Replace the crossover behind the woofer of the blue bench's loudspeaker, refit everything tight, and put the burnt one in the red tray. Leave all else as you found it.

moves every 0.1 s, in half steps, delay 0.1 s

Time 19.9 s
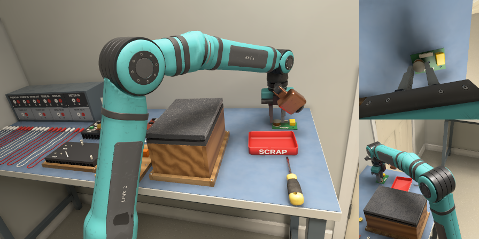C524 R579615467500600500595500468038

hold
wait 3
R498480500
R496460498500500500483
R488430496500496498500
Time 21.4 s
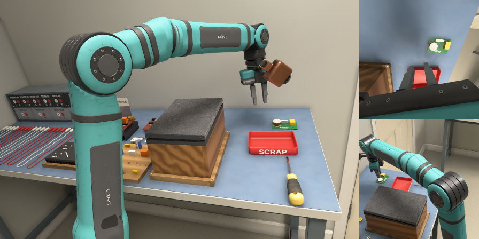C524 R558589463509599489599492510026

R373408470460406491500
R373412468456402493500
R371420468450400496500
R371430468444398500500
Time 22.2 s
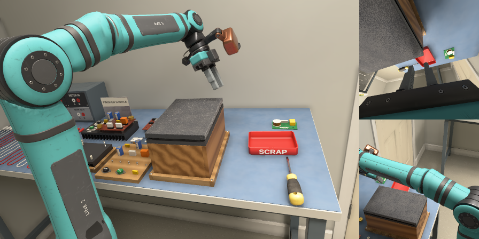C524 R523568455535587465549515586026

R367484468426408506500
R365496468424410507500
R363508471422412505500
R361516473422416503500
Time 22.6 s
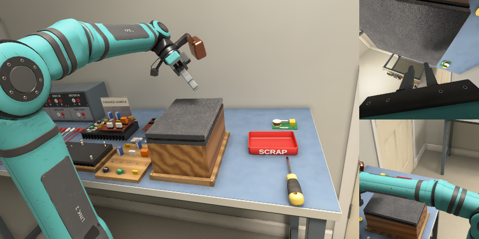C524 R503565451552574456504549587026

R359524473422418501500
R359528475424422499500
R363530475430424498500
R383534476438432496500
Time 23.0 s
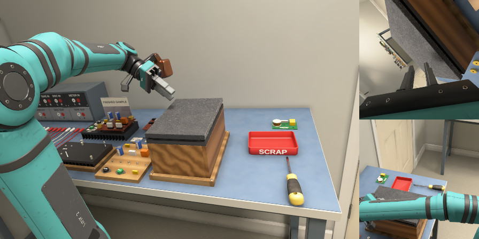C524 R482568448570556457471578555026

R409538477450440496500
R451542478466458495500
R487542478
R513538480
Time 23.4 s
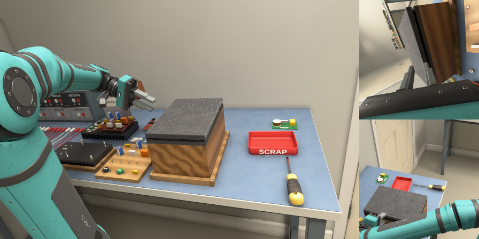C524 R467574445585543469461590517026

R525532483
R522520487
hold
hold
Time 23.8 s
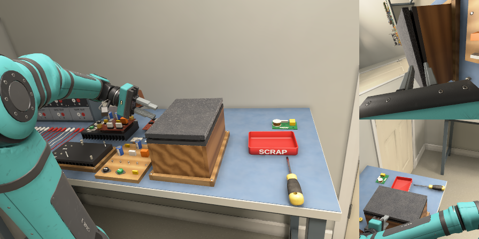C524 R470579443586542470461591514026

hold
R500500498
hold
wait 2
R500498498
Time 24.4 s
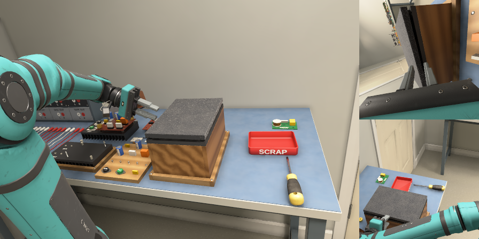C524 R470579443586542470460591514026

hold
hold
hold
hold
R502498498
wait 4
R510502496
R520506493
R526508491
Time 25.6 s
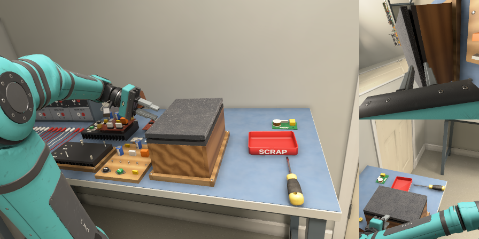C524 R471579442586542470460591514026

R526506491
R522502491
R520500491
R516498493
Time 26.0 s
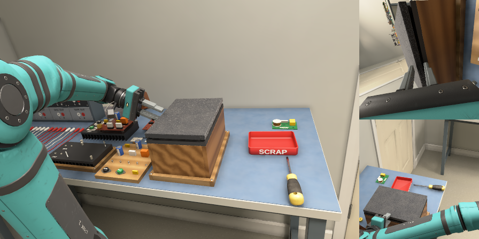C524 R474580441586542470461591514026

R512498494
R508496496
R506494496
R504492496
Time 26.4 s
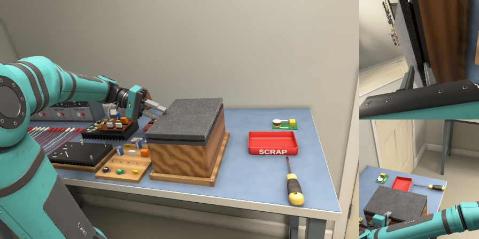C524 R476580441586542470460591514026

R504490496
R504488496
R506486496
R504486496
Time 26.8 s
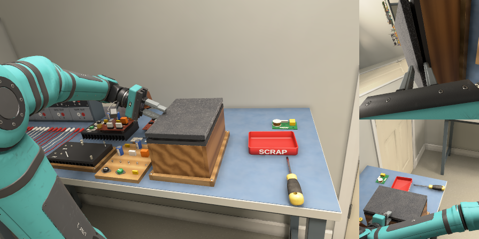C524 R477580441586542470460591514026

R504488498498500500500
R504488498
hold
R502492498
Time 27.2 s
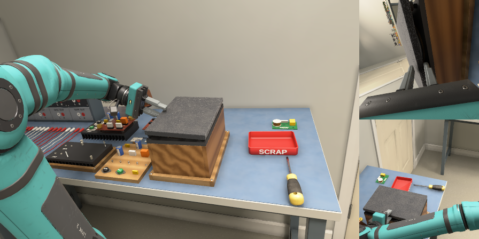C524 R477578440586542470460591514026

hold
hold
hold
hold
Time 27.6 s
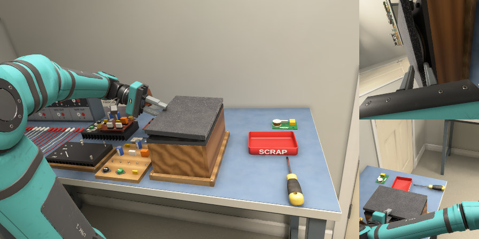C524 R477577440586542470460591513026

R500498498498500488500
R502498498493500478500
R502500498491500468500
R504500496489500464500
R504498496489500462500
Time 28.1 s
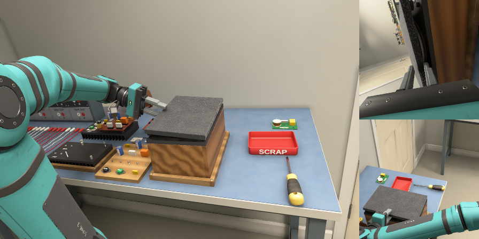C524 R478577440589535469467594511026

R504498496489500464500
R504498496491500468500
R504498496491500474500
hold
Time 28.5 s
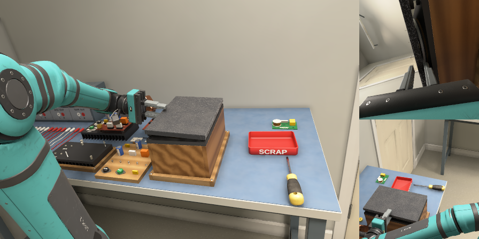C524 R478577440593516467485599505026

hold
hold
hold
hold
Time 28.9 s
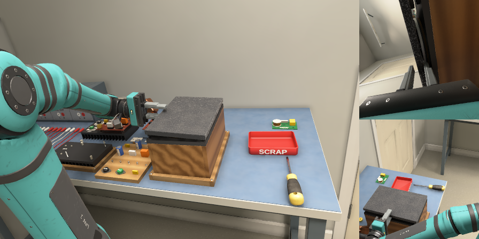C524 R479577440594509467492600503026

R500498498500500500474
hold
hold
hold
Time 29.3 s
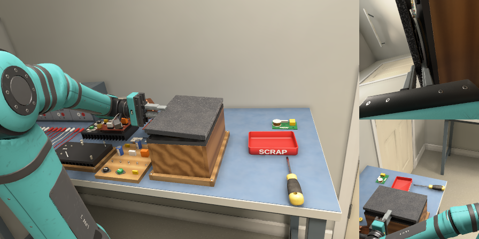C524 R479577440594509467492600503014

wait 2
R500484498506500500500
R500468498514502502500
R500446498524502501500
R500428498532504503500
R498402500546506502500
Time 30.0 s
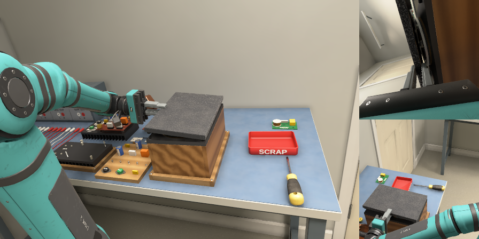C524 R479574440594512467490599508014

R494378504556508504500
R492360506568508504500
R496350500576510507500
R498346498578512507500
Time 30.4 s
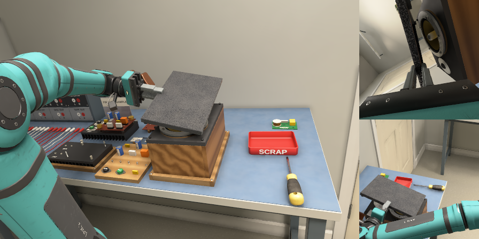C524 R478557440592525469489592539014

R498344500580514509500
R498346502580516509500
R498346502582518511500
R498346502582520511500
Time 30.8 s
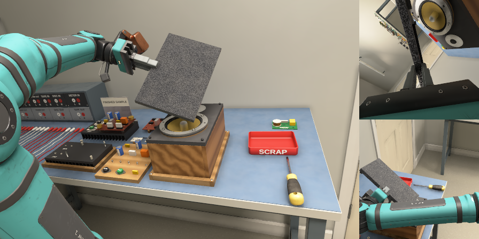C524 R478537441589539474489571569014

R498346502584522513500
R504350506582526513500
R512356510583530515500
R527366515581536515500
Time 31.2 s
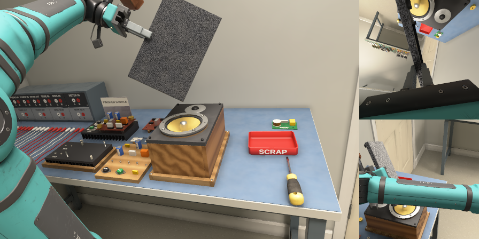C524 R478515441583554485494535594014

R537378523579540515500
R551392528577546515500
R563404534575550516500
R579418539573554516500
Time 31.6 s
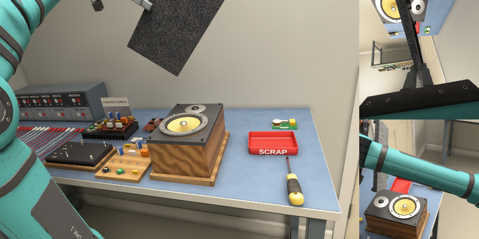C524 R484494445575566495516489598014

R594430545569558516500
R610446550567560516500
R622462558563562516500
R632476560559560516500
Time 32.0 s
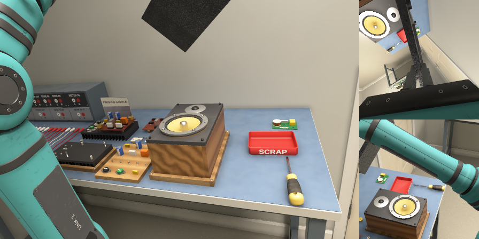C524 R495485451569573499541462583014

R636488563555558516500
R638500563551556516500
R638512563549556516500
R634534562547558518500
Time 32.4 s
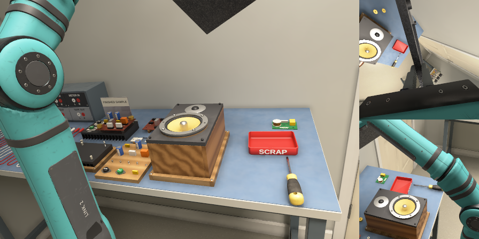C524 R518483461561579502569446548014

R626554560547558522500
R608584552541558527500
R587606543535554531500
R561628530525550533500
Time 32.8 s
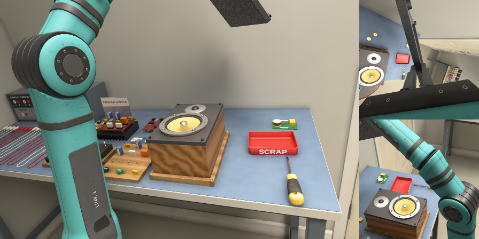C524 R535490469554584504583447516014

R539642519517546533500
R518650507509540534500
R502654502505536532500
R494656496499532532500
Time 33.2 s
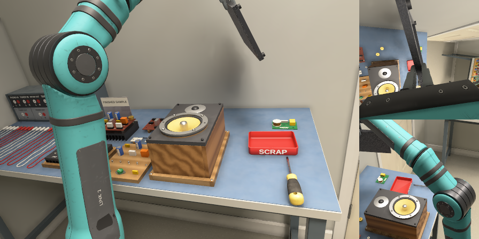C524 R543513473537593503592463487014

R490656494497530530500
R488652494493528528500
R486648496493524524500
R482634499495516516500
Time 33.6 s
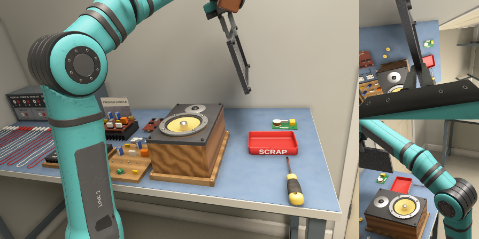C524 R543534473524597498593476474014

R480624501
R480612503498504504500
R478608503
R478606505
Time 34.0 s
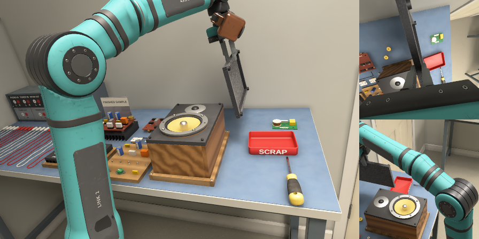C524 R540556473517598494593482467014

R476602505
R480586503
R482566503
R486548502
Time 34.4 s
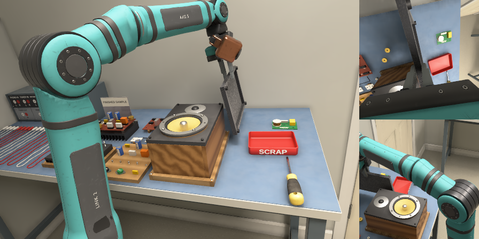C524 R537571474517598494593482467014

R488538502
R490530500
R490526500
R492516500
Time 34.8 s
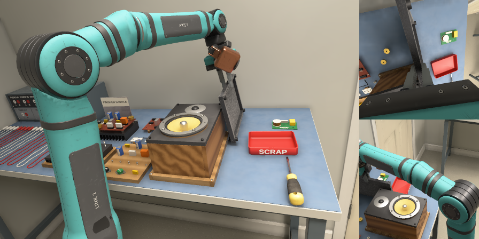C524 R536577475516598494593482467014

hold
hold
hold
hold
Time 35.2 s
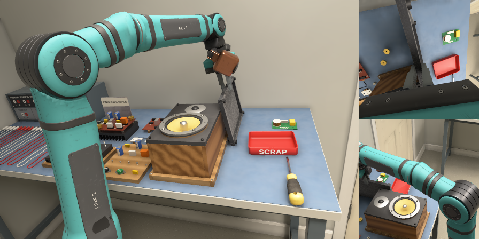C524 R535579475517598494593482467014

R498496498500500500500
hold
hold
hold
R498498498500500500513
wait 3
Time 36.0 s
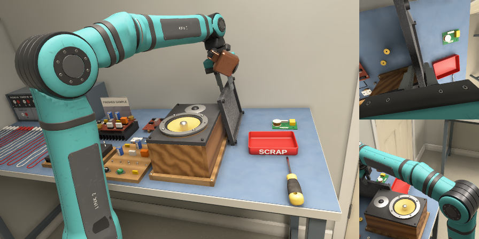C524 R535579475517598494593482467027

hold
hold
hold
hold
R496496500
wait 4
R494482498
R492466496500500500523
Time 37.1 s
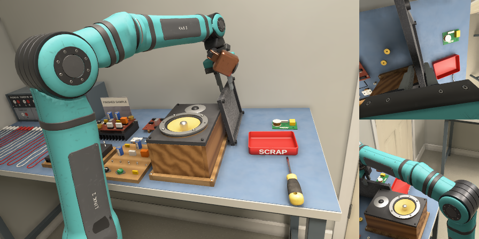C524 R535579475517598494593482467027

R492446486500500504500
R493438466502498506500
R502448432506496514500
R508468394513494524500
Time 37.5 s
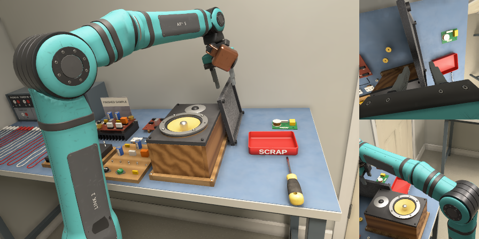C524 R534573474515599494593484467050

R516484367521492529500
R519494353527488535500
R519494349535484535500
R519494349543482535500
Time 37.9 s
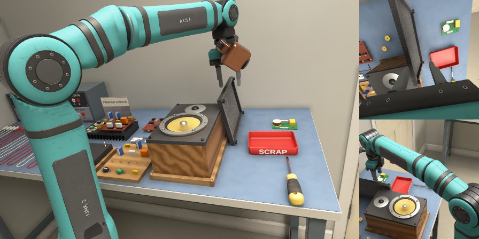C524 R536570454500600505596501471050

R519494355551482528500
R519496359557482524500
R522500365563484518500
R522504369568486512500
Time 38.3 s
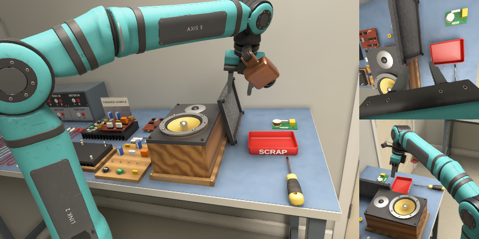C524 R539569435485595527596520482050

R524510371572490506500
R526518371576494497500
R528526371578500491500
R530536371581506483500
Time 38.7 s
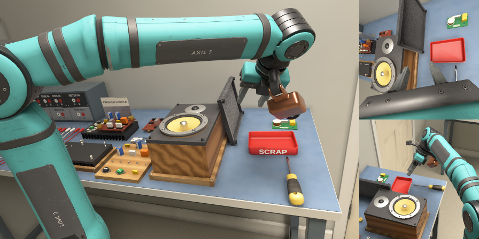C524 R542571416478579557596529497050

R532546369581514477500
R534556369579520473500
R534564369575528471500
R536570371567534470500
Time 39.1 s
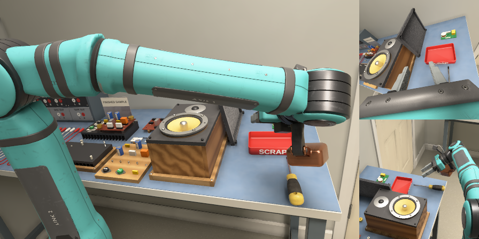C524 R546577397487550586598519503050

R536574373559540470500
R536578375551542472500
R532580391541540479500
R525580419530532485500
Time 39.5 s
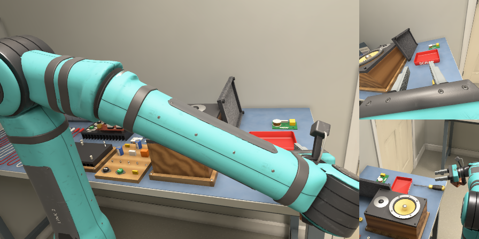C524 R552590376513517598599503487050

R518574453
R511566484508510496500
R506550500
R502532504
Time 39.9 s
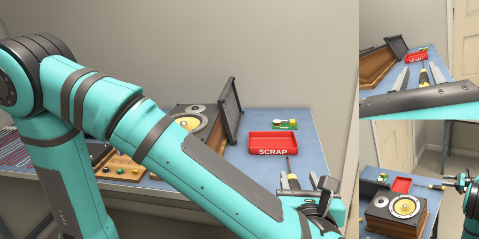C524 R555600368524506597597500476050

hold
hold
hold
hold
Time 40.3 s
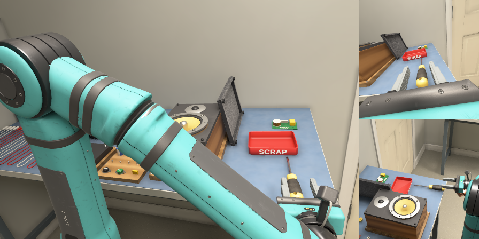C524 R556604369524506597597500476050

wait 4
R500510508500502500500
R503524520
R505542536500504500500
R507552544500504500500
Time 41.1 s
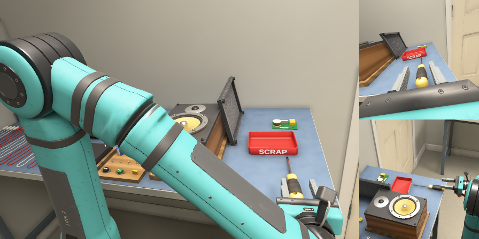C524 R556606370525506597597500475050

R507550544500504500500
R505542538
R505532530
R503524522
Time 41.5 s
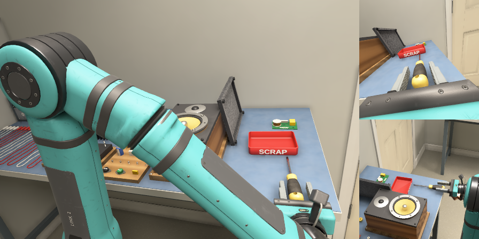C524 R558613377527506596596500473050

R503514516
hold
hold
hold
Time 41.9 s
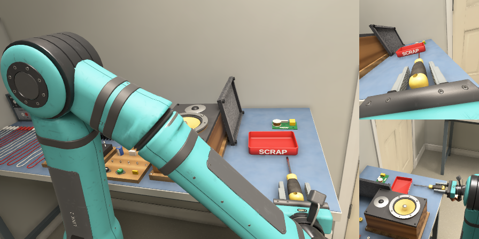C524 R558616379527506596596500473050

R498498498500500500460
R498498498500500500460
R498498498500500500460
R498498498500500500490
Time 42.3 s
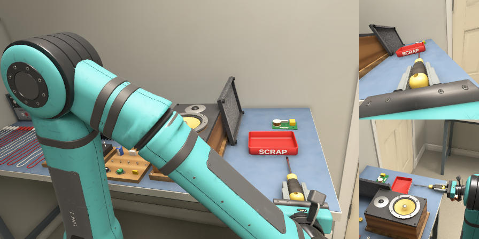C524 R558616379527506596596500473033

R498498498500500500490
R498498498500500500490
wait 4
R496482496
R496464490
R492438486
R489418484
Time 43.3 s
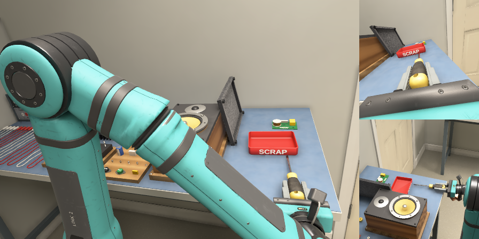C524 R558614379527506596596500473033

R482400491496496498500
R472388499490488498500
R458380511482480501500
R447372522472474505500
